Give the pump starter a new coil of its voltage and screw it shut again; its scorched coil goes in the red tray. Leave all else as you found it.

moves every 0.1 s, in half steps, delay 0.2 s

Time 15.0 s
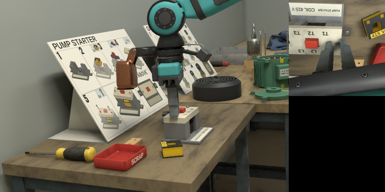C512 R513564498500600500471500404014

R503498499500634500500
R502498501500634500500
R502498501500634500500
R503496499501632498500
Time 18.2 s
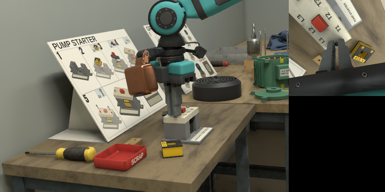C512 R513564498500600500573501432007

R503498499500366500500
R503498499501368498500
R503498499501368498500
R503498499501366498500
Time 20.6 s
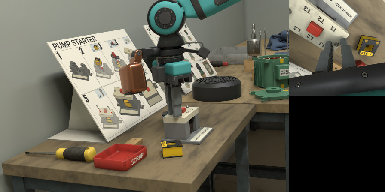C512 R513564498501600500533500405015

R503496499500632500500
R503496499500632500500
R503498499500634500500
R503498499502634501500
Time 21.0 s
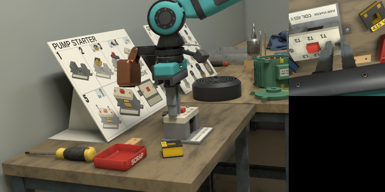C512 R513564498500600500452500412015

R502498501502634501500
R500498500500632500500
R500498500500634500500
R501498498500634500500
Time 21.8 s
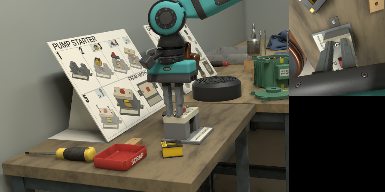C512 R513564498500600500418500557015

R502498501498588499500
R502498501498536499485
R502496501500464500500
R501496498500410500500
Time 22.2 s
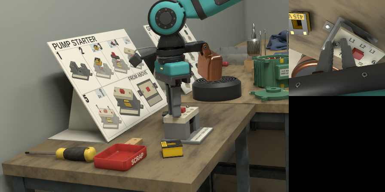C512 R513564498500600500472500596015

R501496498500378500500
R501496498500368500500
R503496499500366500500
R503496499500364500500
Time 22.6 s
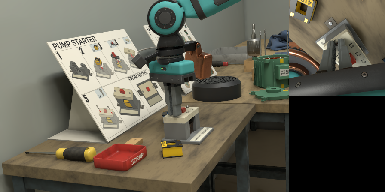C512 R513564498500600500428501569007

R503496499499366502500
R503496499499366502500
R503496499499366502500
R503496499500366500500
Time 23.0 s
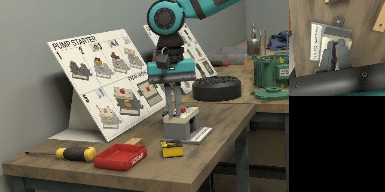C512 R513564498501600500400501492007

R503496499500366500500
R503496499500366500500
R503496499498366499500
R503496499498366499500
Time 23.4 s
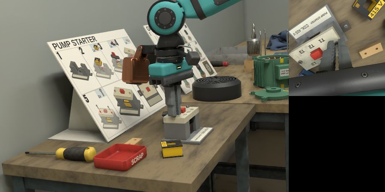C512 R512564498500600501439501420007

R503496499498366499500
R503496499497366501500
R503496499498366499500
R503496499498368499500
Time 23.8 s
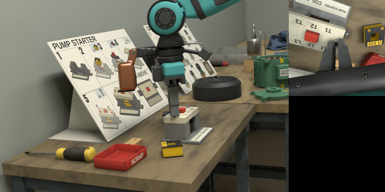C512 R512564498500600501519501402007

R503496499500368500500
R503496499500366500500
R502496501500366500500
R502496501499366497500
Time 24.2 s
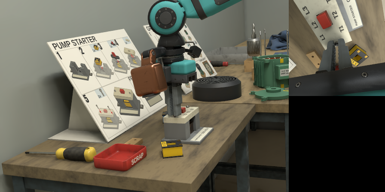C512 R513564498499600500585501448007

R502496501499368497500
R502496501501366498500
R502496501500366500500
R502496501500374500500
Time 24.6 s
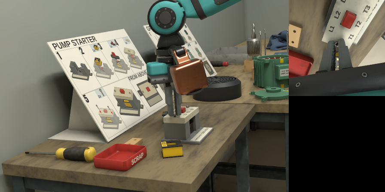C512 R513564498500600500596500529007

R502496501500414500500
R502498501502458501500
hold
hold
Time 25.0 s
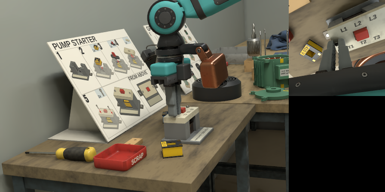C512 R513564498500600499556500583007

hold
R502498501500546500510
R502498501500592500508
R503496499500626500500
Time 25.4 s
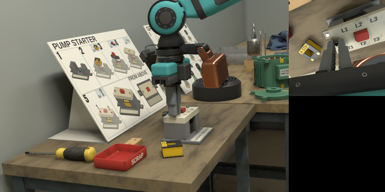C512 R513564498500600500556500583007

R501496498500632500500
R501496498500634500500
R502498501500634500500
R502498501500634500500
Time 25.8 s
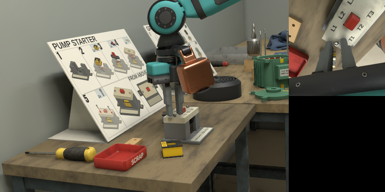C512 R513564498500600500597500523015

R502498501499634502500
R502498501501634503500
R503498499502634501500
R503498499500634500500
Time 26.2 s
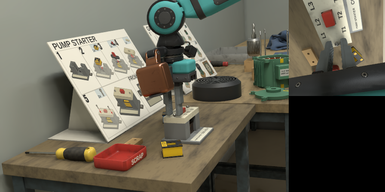C512 R512564498500600500582500443015

R501498498500634500500
R502496501500632500500
R502496501502632501500
R502498501502632501500
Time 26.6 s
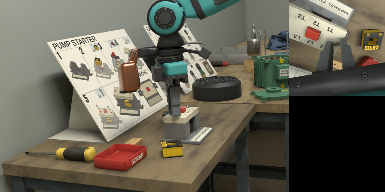C512 R513564498501600500512500401015

R503498499502634501500
R501498498500634500500
R501496498500634500500
R502498501500634500500
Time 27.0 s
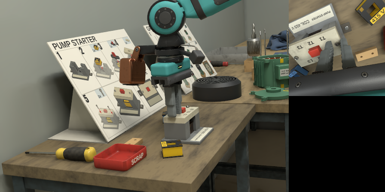C512 R513564498500600500435500424015

R502498501502634501500
R502498501502634501500
R501498498500632500500
R503498499500632500500
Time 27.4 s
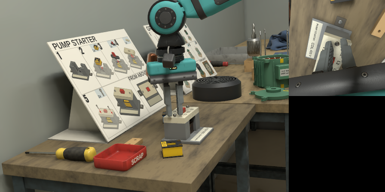C512 R513564498500600500400500498015

R503498499498634499500
R503496499501634498500
R502496501498626499500
R500498500500586500500
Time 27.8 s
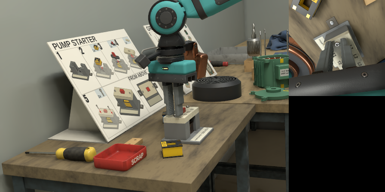C512 R513564498500600500432500573015

R502498501500534500485
R503498499500466500500
R503498499500410500500
R503498499500378500500
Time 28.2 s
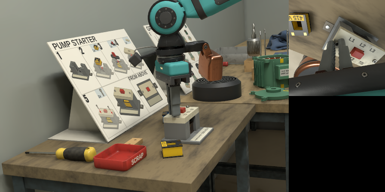C512 R513564498500600500471500596008

R503498499500366500500
R503498499500364500500
R503498499500364500500
R503498499500366500500
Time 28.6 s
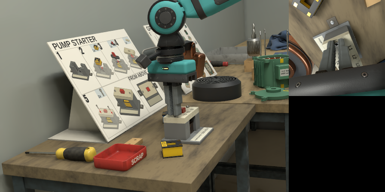C512 R513564498500600500415500552007

R503498499500366500500
R503498499500366500500
R503498499500364500500
R503498499500364500500
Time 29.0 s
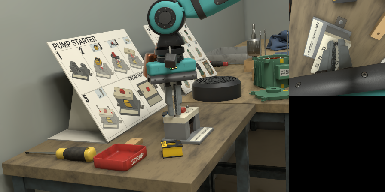C512 R513564498500600500404500472007

R503498499500366500500
R503498499500366500500
R503498499498366499500
R503498499498364499500
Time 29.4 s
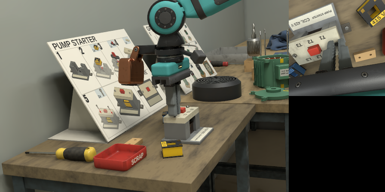C512 R513564498500600501457501410007

R503498499498364499500
R503498499498366499500
R503498499498366499500
R503498499498366499500
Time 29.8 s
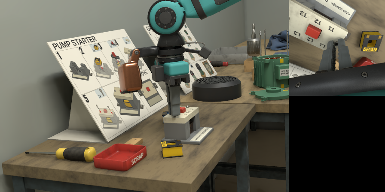C512 R513564498500600501539501408007

R503498499498366499500
R503498499500368500500
R502498501500368500500
R502498501500366500500
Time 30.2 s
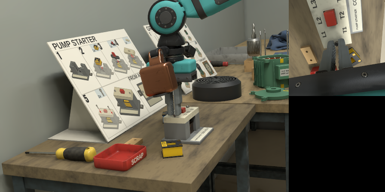C512 R513564498500600500595500467007

R502498501501366498500
R502498501501366498500
R502498501501374498500
R503498499500414500500
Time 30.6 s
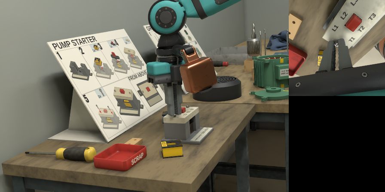C512 R513564498500600500588501548007

R503498499500458500500
hold
hold
hold
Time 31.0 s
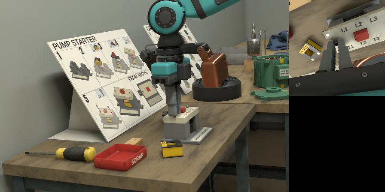C512 R513564498500600499555500584007

R502498501500544500510
R502498501500590500507
R502498501500622500500
R503498499500628500500
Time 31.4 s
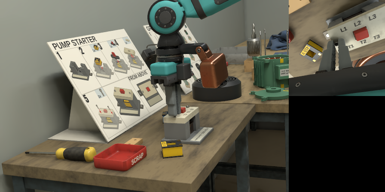C512 R513564498500600500566500575015

R501496498500628500500
R503496499500628500500
R502496501500628500500
R502498501500628500500
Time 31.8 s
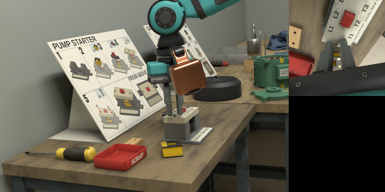C512 R513564498500600500600500506014

R500498500500628500500
R500498500502628501500
R502498501502628501500
R503498499501628503500
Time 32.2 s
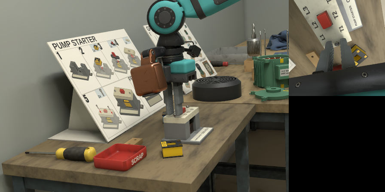C512 R513564498501600500573499432014

R503498499499628502500
R503496499500628500500
R502496501500628500500
R502498501502628501500
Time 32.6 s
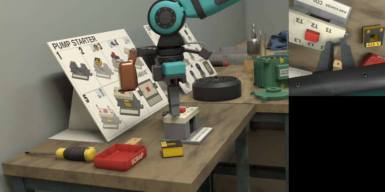C512 R513564498500600500502500400014

R503498499502628501500
R501498498500628500500
R501498498500628500500
R502498501500628500500
